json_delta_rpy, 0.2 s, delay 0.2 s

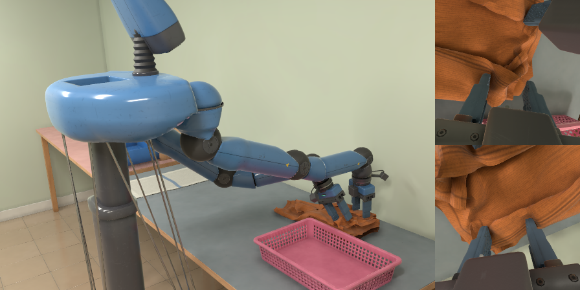R 761 -207 66, 12 9 -99, 23 97 11, 52. L 645 -216 77, 30 -36 -89, 6 -92 39, 50. Base. Camera -489 -1223 759, 51 82 -25, 84 -54 -6

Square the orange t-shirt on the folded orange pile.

{"right": {"position": {"x": 0.5, "y": 2.3, "z": 13.6}, "rotation": {"roll": 0.0, "pitch": -1.0, "yaw": 0.0}, "grip": 0.46}, "left": {"position": {"x": -4.8, "y": 11.5, "z": 12.0}, "rotation": {"roll": 0.6, "pitch": -0.5, "yaw": 0.0}, "grip": 0.49}}
